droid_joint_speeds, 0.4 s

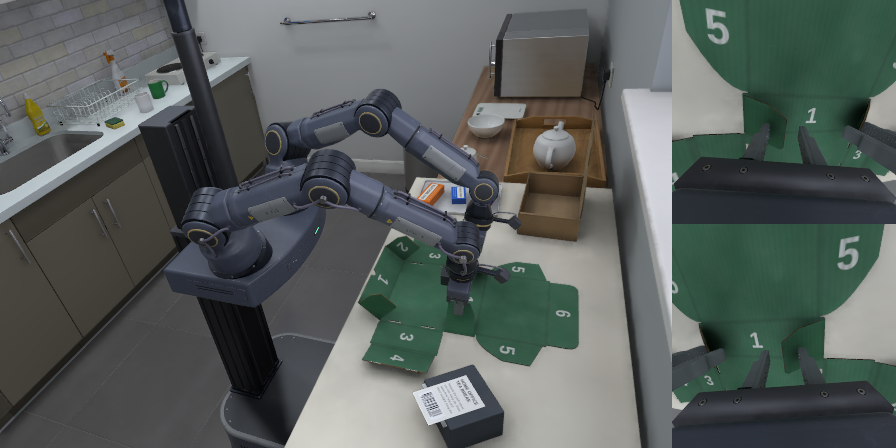R joints -8 71 -3 59 -4 55 10, 603 -60 54, -7 23 -97, -1 -97 -23, 40. L joints -19 75 -30 57 27 61 -4, 603 70 53, -11 -23 -97, 3 -97 23, 40. Torso joints 580. Base. Camera 763 -940 899, -38 74 -55, 92 37 -14

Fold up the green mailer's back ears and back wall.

[-0.02, 0.24, -0.17, -0.62, -0.14, 0.75, 0.02, 0.78, 0.10, 0.21, -0.16, -0.54, -0.27, 0.93, 0.22, 0.73, 0.000, 0.000, 0.000, 0.000]
